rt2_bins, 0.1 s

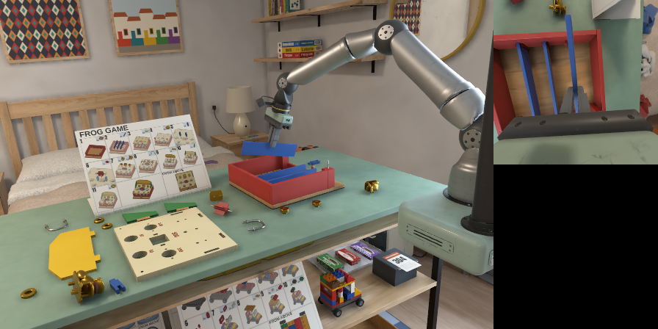R 660 251 159, 18 23 -96, 98 0 19, 7. Base. Camera -511 940 502, 86 -42 -29, -46 -88 -7

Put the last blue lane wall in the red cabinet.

0 129 128 122 128 130 128 255 128 128 128
